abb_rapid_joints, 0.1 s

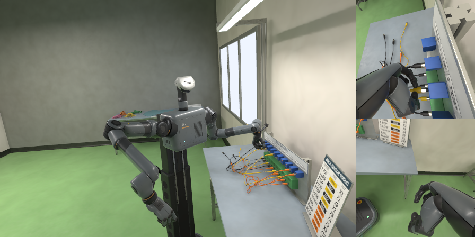R joints 14 106 -39 106 123 -47 -16, 424 -450 194, -38 17 -91, 89 34 -31, 12, tips 18 26 107, 26 66 109, 6 44 75, -13 40 67. L joints -32 33 38 120 38 -104 150, 244 618 168, 57 4 -82, 81 -20 55, 0, tips 15 -34 108, 25 -55 110, 6 -45 64, -14 -43 56. Torso joints 811. Base. Camera 1197 -892 849, -79 58 -22, 60 79 -9
T_ROB_R: MoveAbsJ [14.4,105.9,-38.9,106.3,123.1,-47.1,-15.6], vmax, fine, tool0;
T_ROB_R: g_MoveTo 12.2;
T_ROB_R: Set_thumb [17.6,26.3,107.5];
T_ROB_R: Set_index [25.7,66.3,108.6];
T_ROB_R: Set_middle [5.6,43.6,75.1];
T_ROB_R: Set_ring [-13.1,40.4,66.9];
T_ROB_L: MoveAbsJ [-32.3,32.5,38.4,119.6,38.3,-104.0,149.8], vmax, fine, tool0;
T_ROB_L: g_MoveTo 0.0;
T_ROB_L: Set_thumb [14.7,-33.8,107.7];
T_ROB_L: Set_index [24.7,-55.2,109.7];
T_ROB_L: Set_middle [5.6,-45.1,63.5];
T_ROB_L: Set_ring [-13.6,-43.1,56.0];
Set_torso [810.9];
Set_base [0.0,0.0,0.0];

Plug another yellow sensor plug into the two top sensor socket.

T_ROB_R: MoveAbsJ [14.5,105.7,-38.9,106.2,122.9,-47.2,-15.5], vmax, fine, tool0;
T_ROB_R: g_MoveTo 12.5;
T_ROB_R: Set_thumb [17.5,26.3,107.4];
T_ROB_R: Set_index [25.7,66.7,108.5];
T_ROB_R: Set_middle [5.6,43.7,74.3];
T_ROB_R: Set_ring [-13.1,40.4,67.6];
T_ROB_L: MoveAbsJ [-33.1,31.5,38.1,121.3,36.3,-101.4,149.8], vmax, fine, tool0;
T_ROB_L: Set_thumb [20.7,-56.5,94.7];
T_ROB_L: Set_index [22.6,-34.2,92.6];
T_ROB_L: Set_ring [-13.6,-43.1,56.9];
